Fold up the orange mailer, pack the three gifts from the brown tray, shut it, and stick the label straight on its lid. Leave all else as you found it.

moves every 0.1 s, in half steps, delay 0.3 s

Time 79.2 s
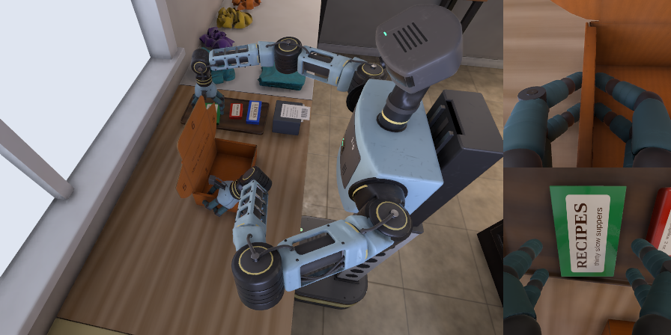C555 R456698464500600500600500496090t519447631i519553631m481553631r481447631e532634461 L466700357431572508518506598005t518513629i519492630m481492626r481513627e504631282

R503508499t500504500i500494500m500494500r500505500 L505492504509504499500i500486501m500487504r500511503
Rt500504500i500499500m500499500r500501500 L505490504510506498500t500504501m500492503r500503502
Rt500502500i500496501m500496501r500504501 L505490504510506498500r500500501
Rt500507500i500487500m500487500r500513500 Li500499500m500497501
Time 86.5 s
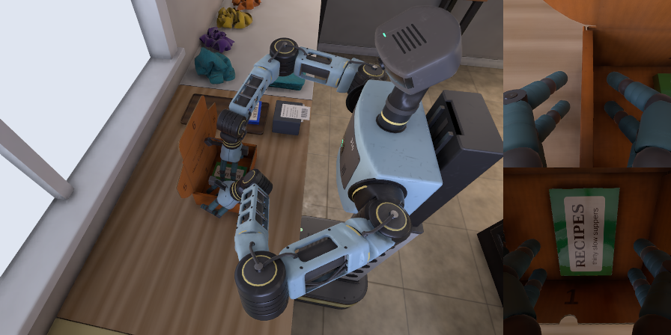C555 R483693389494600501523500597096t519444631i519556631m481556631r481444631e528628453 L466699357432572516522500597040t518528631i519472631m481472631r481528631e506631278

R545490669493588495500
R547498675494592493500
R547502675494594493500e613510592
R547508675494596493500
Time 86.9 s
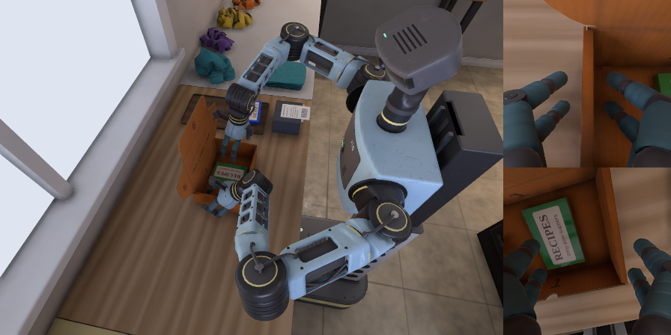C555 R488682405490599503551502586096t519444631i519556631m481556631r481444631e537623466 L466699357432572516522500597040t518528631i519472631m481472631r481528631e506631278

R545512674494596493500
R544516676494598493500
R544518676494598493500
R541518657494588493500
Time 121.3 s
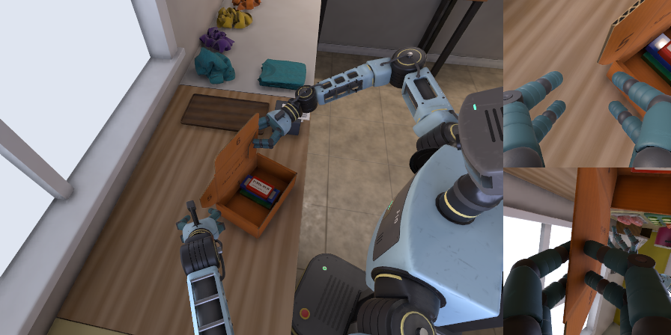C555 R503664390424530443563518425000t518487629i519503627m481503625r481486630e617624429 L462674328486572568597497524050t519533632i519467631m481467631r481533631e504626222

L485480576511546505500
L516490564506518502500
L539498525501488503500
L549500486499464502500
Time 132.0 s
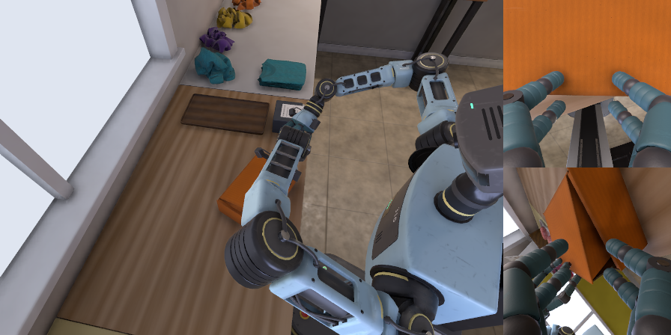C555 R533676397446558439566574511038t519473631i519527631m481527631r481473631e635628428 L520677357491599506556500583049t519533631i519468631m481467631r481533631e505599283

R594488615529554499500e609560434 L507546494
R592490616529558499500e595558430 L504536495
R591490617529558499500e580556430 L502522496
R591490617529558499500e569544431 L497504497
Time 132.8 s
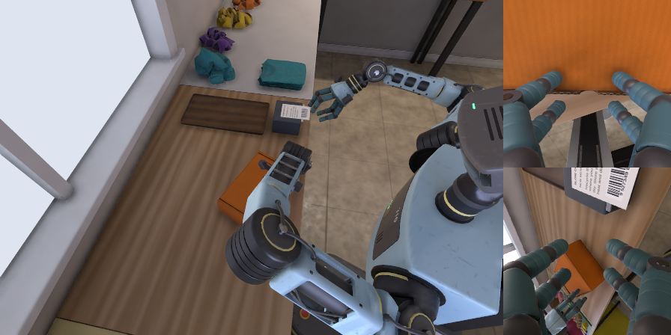C555 R561671435427567490568573494038t519473631i519527631m481527631r481473631e669643410 L522688355491599506556500583051t519533631i519467631m481467631r481533631e505602285

L360462488495500491500
R503498503 L343474485493500491500
L339478485493500491500
L348478485493500491500
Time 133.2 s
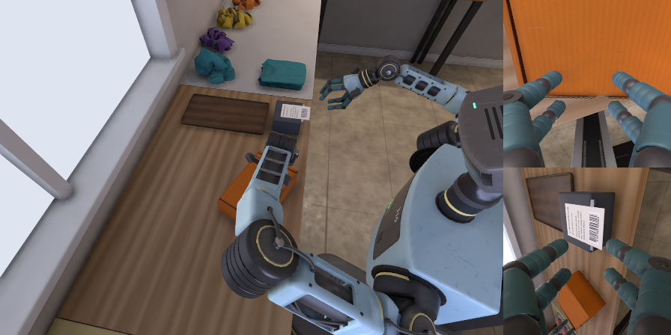C555 R571670448428568512567573488038t519473631i519527631m481527631r481473631e675647403 L511678355494600504556500583051t519533631i519467631m481467631r481533631e503601280

L390484488
hold
hold
L494498498
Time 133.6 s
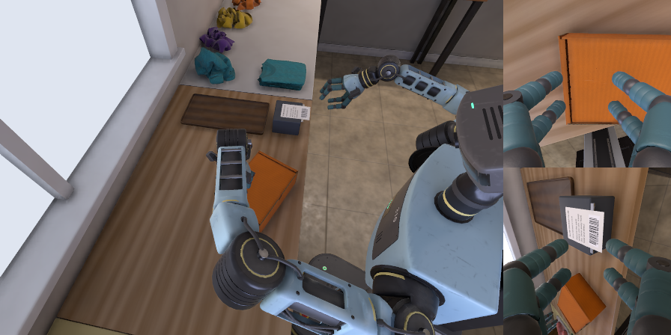C555 R571670448428568513567573488038t519473631i519527631m481527631r481473631e675647402 L486674353500600501556499583050t519533631i519467631m481467631r481533631e499607277

hold
hold
hold
hold
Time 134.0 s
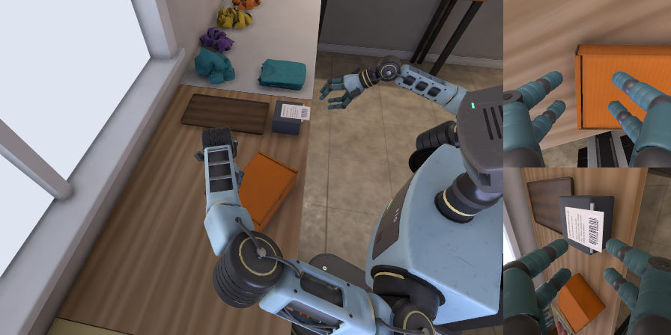C555 R571670448428568513567573488038t519473631i519527631m481527631r481473631e675647402 L481674352500600500556500583050t519533631i519467631m481467631r481533631e499609278

hold
R502498496 L502498496
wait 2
R485534500502500512500t500505500i500495500m500495500r500505500 Lt500495500i500505500m500505500r500495500
R468568504503500523500
R455598504505500533500t500505500m500494500r500505500e497520497 Lt500495500i500505500m500505500r500495500
R449602507507500535500t500505500i500495500m500495500r500505500e487516510 Lt500498500i500501500m500501500r500499500
R445586507505500533500t500505500i500495500m500495500r500505500e478502525 Lt500496499i500506499m500506499r500494499
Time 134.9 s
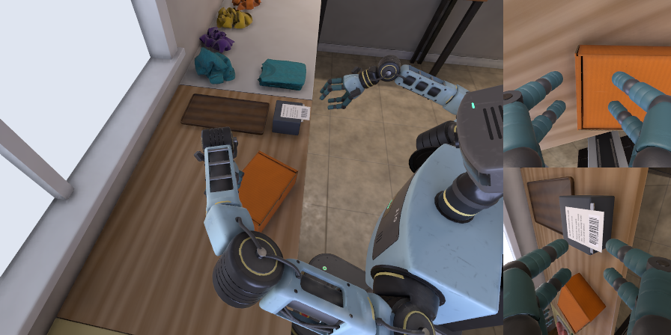C555 R570671448427567513566574488036t519474631i519526631m481526631r481474631e675647402 L481674352500600500556500583048t519532631i519468631m481468631r481532631e499609278

R445564507505500524500t500505500m500495500r500505500e469484541 Lt500498500i500503500m500503500r500497500
R460538507504502515500t500505500i500495500m500495500r500505500 Lt500497500i500505499m500506499r500494499
Rt500505500i500496500m500495500r500505500 Lt500501500i500499500m500501500r500500501
Rt500505500i500496500m500495500r500505500 Lt500500501i500499500m500499500r500501500
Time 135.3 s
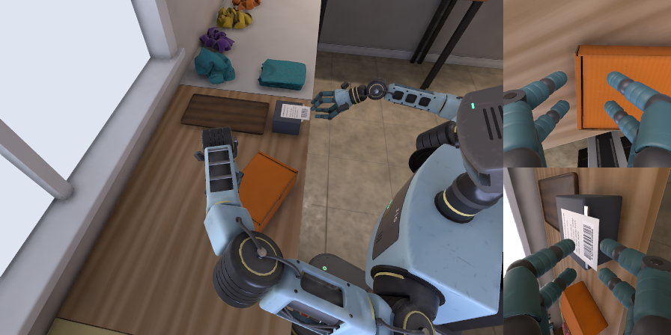C555 R562685449416553514552585490023t519481631i519520631m481520631r481480631e674649403 L481674353500600500556500583039t519527631i519472631m481472631r481528631e499609278

R499500497t500505500i500496500m500495500r500505500
Rt500505500i500496500m500495500r500505500 Li500500501
Rt500505500i500496500m500495500r500505500
Rt500505500i500496500m500495500r500505500 L499500497t500500499
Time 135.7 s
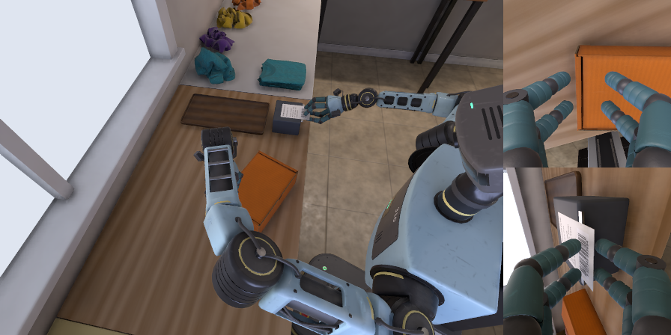C555 R557690451413547515547588492012t519487631i519515631m481514631r481486631e671647407 L481674353500600500556500583035t519526631i519475630m481476631r481525631e499609278

Rt500504500i500496500m500494500r500505500
Rt500501500i500496501r500501500
Rt500503498i500498499m500496498r500503498
Rt500507497i500493497m500491496r500509496
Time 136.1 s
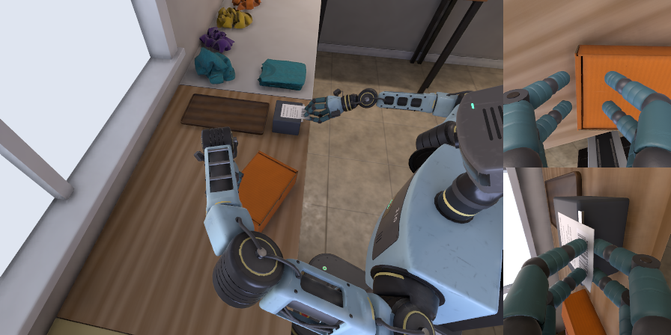C555 R557690451413547516547588492002t519493631i519511631m481509632r481491631e671647407 L481674352500600500556500583035t519526631i519475631m481475631r481526631e499609278

Rt500510495i500488494m500487493r500514493
Rt500511495i500487493m500485492r500515492
R503496497t500510495r500514493
R508480497499500497500i500488494
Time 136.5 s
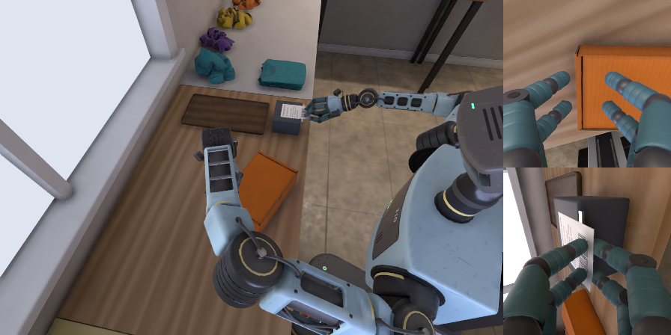C555 R557690451413547516546588492000t519494631i519509631m481507632r481493631e671647407 L481674352500600500556500583035t519526631i519475631m481475631r481526631e499609278

R516458494497500492500
R532432492497500486500
R547412487497500481500
R558398488497500477500
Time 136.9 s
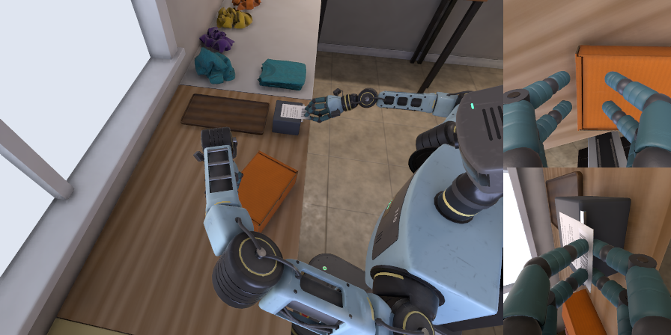C555 R557689451413548515547588492000t519495631i519508630m481506631r481494630e671646407 L480674352500600500556500583035t519526631i519475631m481475631r481526631e499609278

R558398488496500474500
R543422490
R527454494498500488500
hold
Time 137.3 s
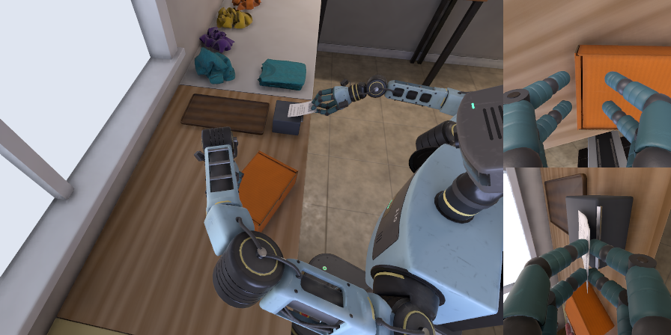C555 R563678449418555515554584490000t519496630i519507630m481506631r481494630e675645404 L481673352500600500556500583035t519526631i519475631m481475631r481526631e499609278

hold
hold
hold
R454496465500506500500
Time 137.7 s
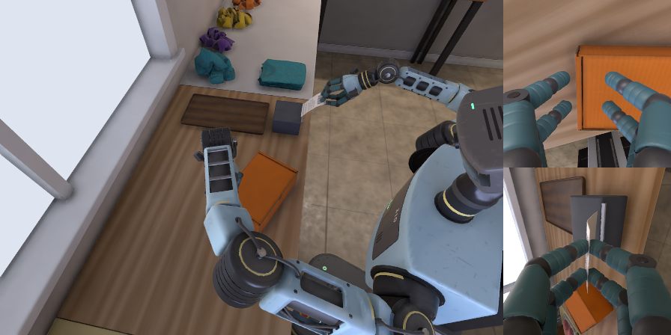C555 R568669449423562514561579489000t519496630i519507630m481505631r481494630e676643402 L481674352500600500556500583035t519526631i519475631m481475631r481526631e499609278

R408496435500512500500e461474551
R372494404500516500500e433466576
R359494392500518500500
R362492384500518500500 L501500498
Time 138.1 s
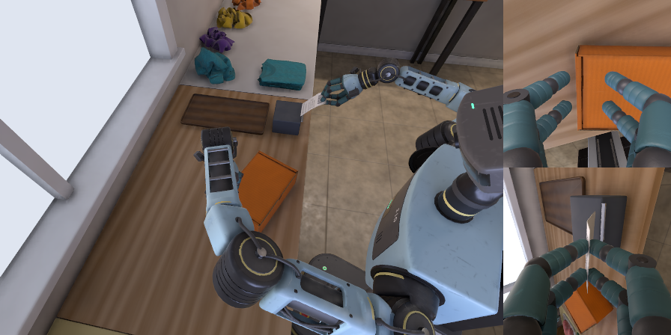C555 R566669447423562515561578488000t519496630i519507630m481505631r481494630e675642404 L481674352500600500556500583035t519526631i519475631m481475631r481526631e499609278

R369492380500518500500
R380492374500518500500
R387490369499520502500
R397490364499520502500
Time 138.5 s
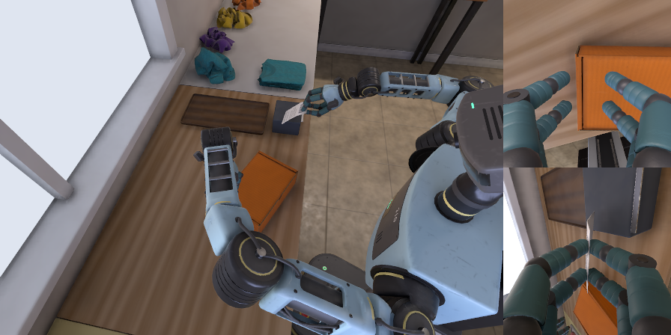C555 R547668434425563521561578483000t519496630i519507630m481506631r481494630e664637415 L481674352500600500556500583035t519526631i519475631m481475631r481526631e499609278

R407492358499520502500e296444528
R417492353499520502500e289446501
R427492347498520499500
R435492342498520499500
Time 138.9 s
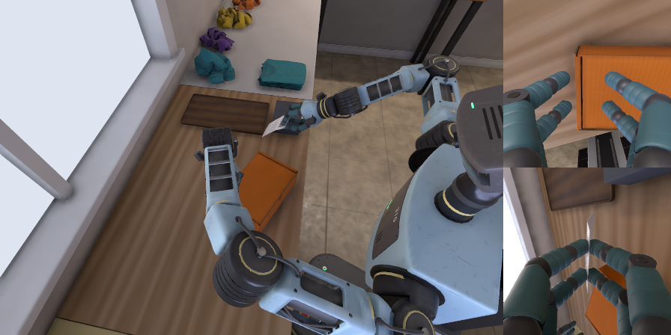C555 R527667412429564530559577476000t519496630i519507630m481505631r481494630e631627429 L481674353500600500556500583035t519526631i519475631m481475631r481526631e499609278

R442494336498518499500 L503498499
R448494332498518499500e309478403
R457498338500516500500e330484388
R477514375 L503498497500502500500
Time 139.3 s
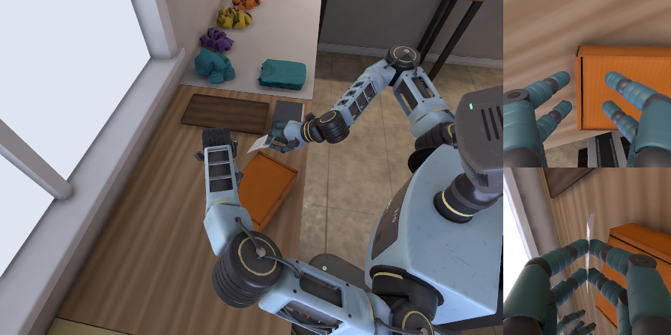C555 R516667393433564537556577470000t519496630i519507630m481505631r481494630e606621427 L481674353500600500556500583035t519526631i519475631m481475631r481526631e499609278

R501532418500506500500
R522550455
R531560474 L508500508
R533564479 L530504532
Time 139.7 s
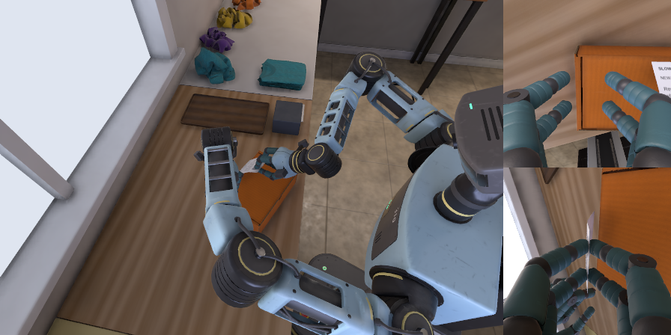C555 R508667368437565543554576464000t519496630i519507630m481505631r481494630e578618411 L481674353500600500556500583035t519526631i519475631m481475631r481526631e499609279

R530560480 L555510559
R524550484 L580514578e528502573
R517536490 L591518583
R511522494 L584524573
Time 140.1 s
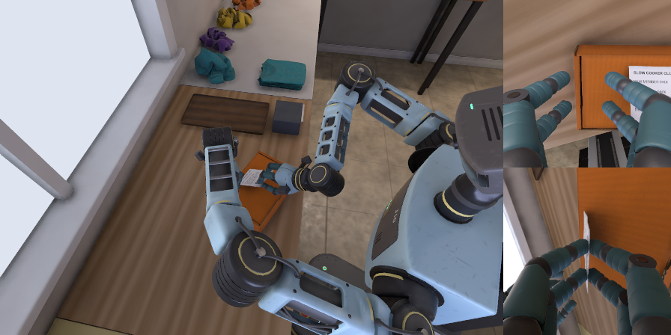C555 R512676362437564543553577464000t519496630i519507630m481505631r481494630e572623407 L483674355500600500557500582035t519526631i519475631m481475631r481526631e500609282

Rt500508496 L569528558
L543524536
L523514517
hold
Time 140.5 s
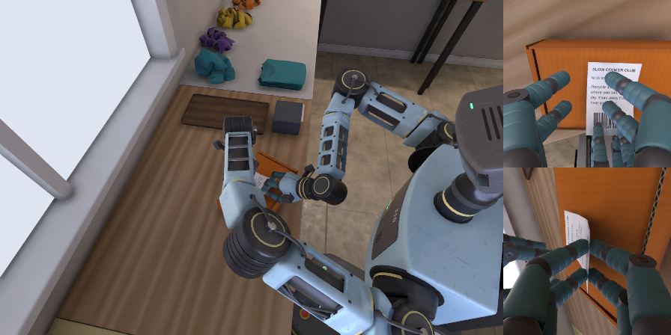C555 R514682360437564543553576464000t519496630i519507630m481505631r481494630e571626406 L495677367500600499557501582035t519526631i519475631m481475631r481526631e505610293

R503498499
hold
hold
R504500502500498500500 L507516499
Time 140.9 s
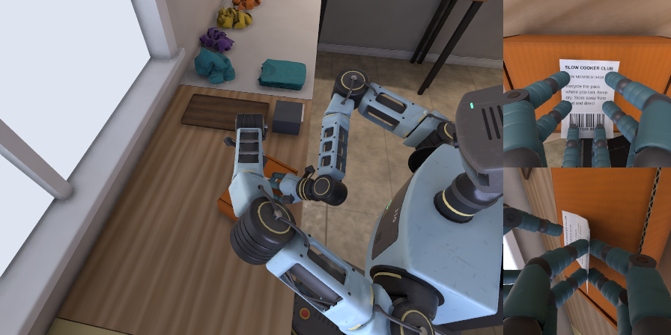C555 R514682360437565543553576464000t519496630i519507630m481505631r481494630e571626406 L499680370500600500557500582035t519526631i519475631m481475631r481526631e506611295

R503500503499496502500 L512530498
L512538498
R504500502500496500500 L509536499
L504528500
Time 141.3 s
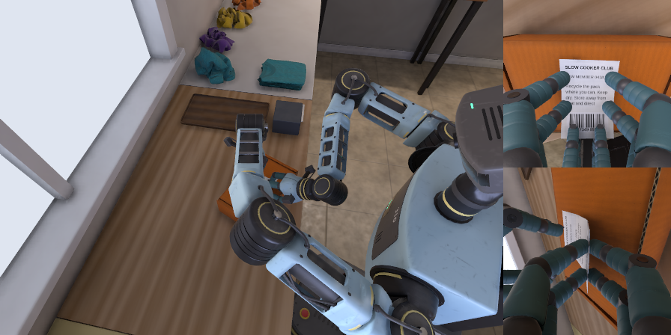C555 R514682360437565543553576464000t519496630i519507630m481505631r481494630e571626406 L500680370500600500557500582035t519526631i519475631m481475631r481526631e506611295

L503520497
L501516498
L501516498
L503516499
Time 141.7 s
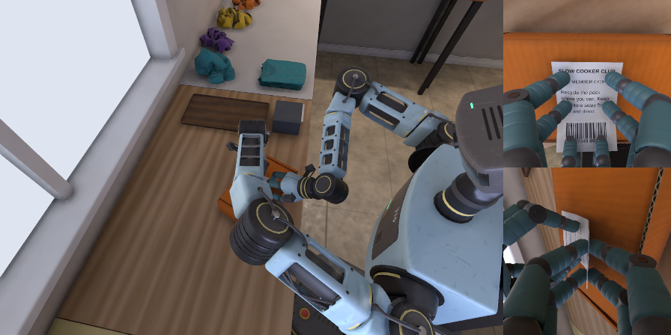C555 R515683361436565542554576465000t519496630i519507630m481506631r481494631e572625407 L501686370500600500557500582035t519526631i519475631m481475631r481526631e505613296

Li500499500r500499501
Lm500499501
hold
Lm500500502
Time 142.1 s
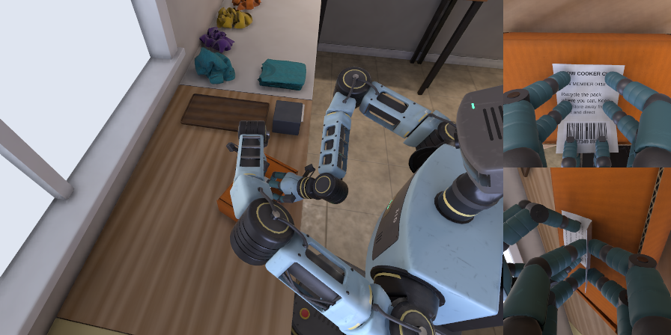C555 R515683361436565542554576465000t519496630i519507630m481506631r481494631e572626407 L501686370500600500557500582035t519526631i519475631m481475630r481526631e505614296

Lt500498500i500503500m500503500r500497500
Rt500504499i500494498m500493497r500507497 Lt500500501i500500501m500500501r500500501
R501492498t500501500i500501500m500499500r500500499
R500492500t500498500i500502500m500502500r500498500
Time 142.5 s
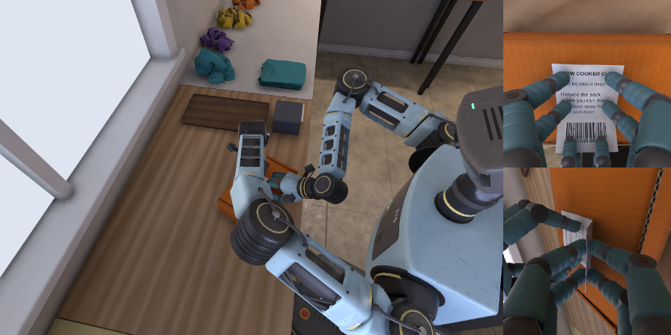C555 R515683361436565542554576465000t519496630i519507630m481506631r481494631e572626407 L501686370500600500557500582035t519526631i519474631m481474631r481526631e505614296

R497492501t500496500i500504500m500504500r500496500
R497492501t500488500i500510500m500510499r500490501
R497492503t500489500i500511500m500510498r500490500
R497494503i500507500m500508498 L501514498t499502500
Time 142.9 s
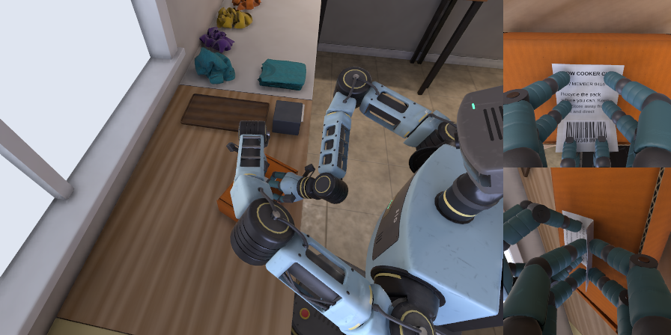C555 R515683361436565542554576465000t519495631i519510631m481508632r481493631e572625407 L501686370500600500557500582034t519525631i519475631m481474631r481526631e505614296

R497494503m500505498 Lr500500499
R500494500
R503494497m500500499
R509496493 Li500499501
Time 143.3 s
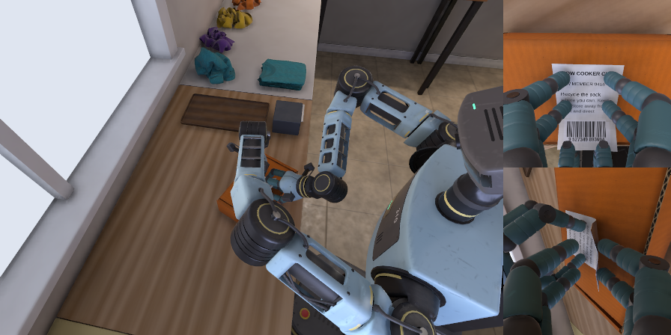C555 R514682361436564542554576465020t519483631i519519631m481520631r481484631e573625408 L501686370500600500557500582034t519525631i519475631m481474631r481526631e505614296

R516498489i500499500m500497499
R522498485m500497501 Lr500500501
R528498481i500496499m500497501
R534496476500500500500i500495499
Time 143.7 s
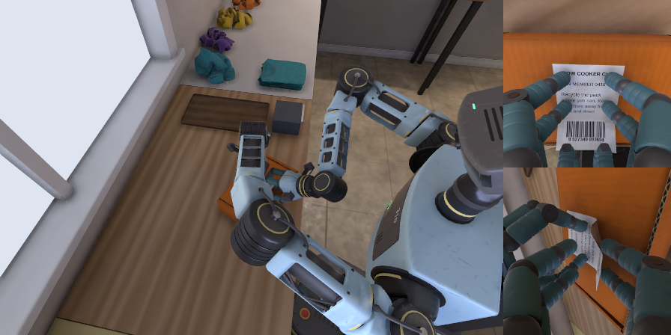C555 R514681361436565542554576465023t519482631i519522631m481522630r481482631e573625408 L501686370499600500556500583034t518525631i519475631m481475631r481525631e505614296

R540494473i500494498e488488482 Lt501501501i500498501
R543492471e486474481 Lt501501501
R547490468i500494497e484458471
R543488471e485458470 Li500496502
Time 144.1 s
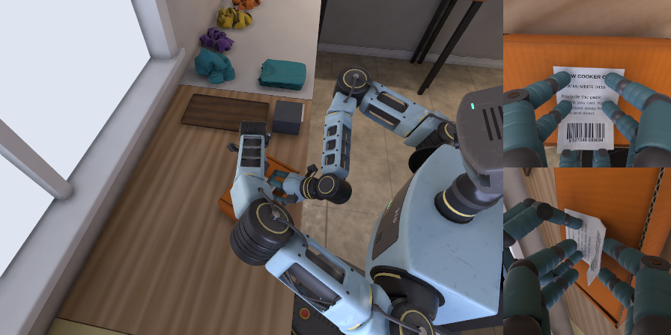C555 R517681359435564541554577465024t519482631i519522633m481519631r481482631e572625407 L501686370499600500556500583034t518526631i519476631m481475631r481525631e505613296

Ri500494496 Li500496501
Ri500498499
Ri500501500 L499514497498498499500i500496501m500499500r500501499
Ri500502501
